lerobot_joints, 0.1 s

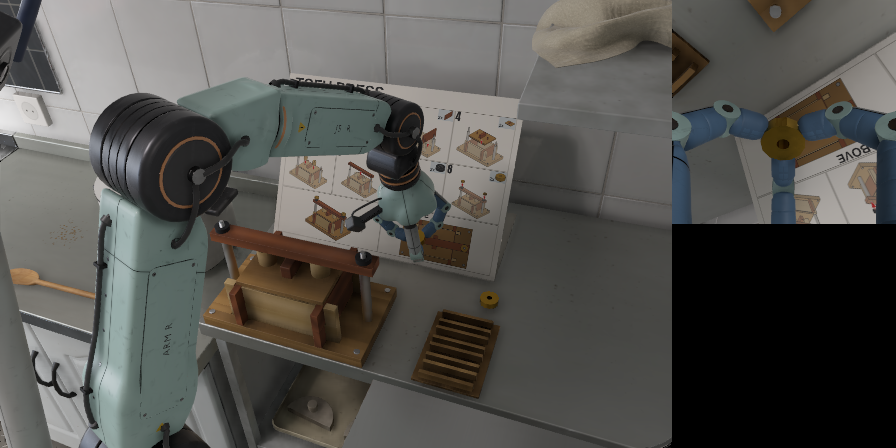R joints 3 3 102 0 50 -41, 481 -26 94, 22 -3 -97, 76 63 16, 24, tips 0 -21 132, 17 10 132, -17 9 132. Torso joints 123. Base. Camera -167 -479 774, 56 54 -63, 64 -76 -9
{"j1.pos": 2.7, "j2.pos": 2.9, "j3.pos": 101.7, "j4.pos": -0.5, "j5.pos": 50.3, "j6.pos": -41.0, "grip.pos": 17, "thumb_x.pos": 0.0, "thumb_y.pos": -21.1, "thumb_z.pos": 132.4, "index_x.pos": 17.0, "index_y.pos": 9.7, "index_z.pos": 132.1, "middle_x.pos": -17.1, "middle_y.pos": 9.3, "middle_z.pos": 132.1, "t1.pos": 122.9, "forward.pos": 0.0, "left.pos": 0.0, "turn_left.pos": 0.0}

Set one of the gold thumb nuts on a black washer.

{"j1.pos": 2.6, "j2.pos": -4.3, "j3.pos": 107.1, "j4.pos": -0.1, "j5.pos": 48.3, "j6.pos": -49.3, "grip.pos": 7, "thumb_x.pos": 0.0, "thumb_y.pos": -17.2, "thumb_z.pos": 130.6, "index_x.pos": 11.0, "index_y.pos": 6.4, "index_z.pos": 129.0, "middle_x.pos": -11.4, "middle_y.pos": 6.5, "middle_z.pos": 129.3, "t1.pos": 122.9, "forward.pos": -0.1, "left.pos": 0.2, "turn_left.pos": 0.0}
